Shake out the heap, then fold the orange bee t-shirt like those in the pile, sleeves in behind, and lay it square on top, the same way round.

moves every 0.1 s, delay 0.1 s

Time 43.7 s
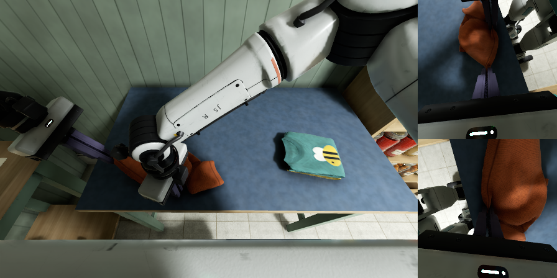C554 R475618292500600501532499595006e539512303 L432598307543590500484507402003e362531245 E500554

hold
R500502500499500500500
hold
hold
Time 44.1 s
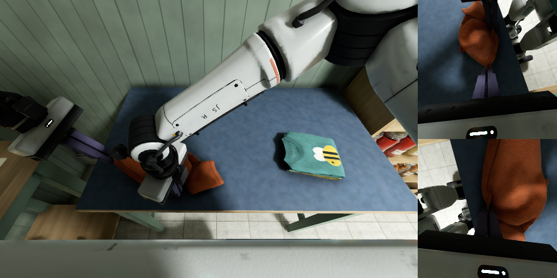C554 R475618292500600500531500595003e538512303 L432598307543590500484507402003e362531245 E500554

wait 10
R501501500500500501500 L500499500
R501498501500499502500
R502494502500499503500 L500498501499500501500
R502489503501499505500 L501497501
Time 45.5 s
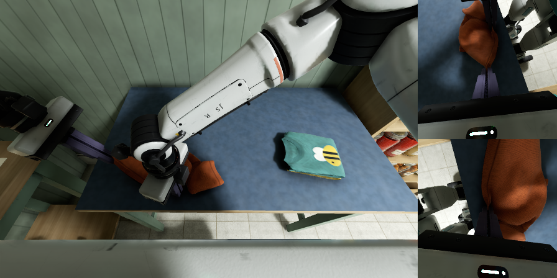C554 R476618292499600501531500595003e540512304 L433598307543590500484507402003e362531245 E500554

R503485504501498507500 L501496501498501502500
R503483505501497508500 L500495501
R504480507501497509500 L500494502498500502500
R505477507501497509500 L501493502498500502500
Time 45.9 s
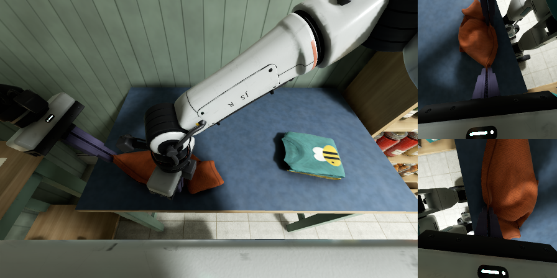C554 R477612294489599502528501596003e549508304 L433596308541591497483505401003e363530248 E500554

R506475507502497509500 L502491503499501502500
R506474508502497509500 L501490503499501501500
R506472509502496509500 L501489502498500501500
R508472509503496508500 L502489502
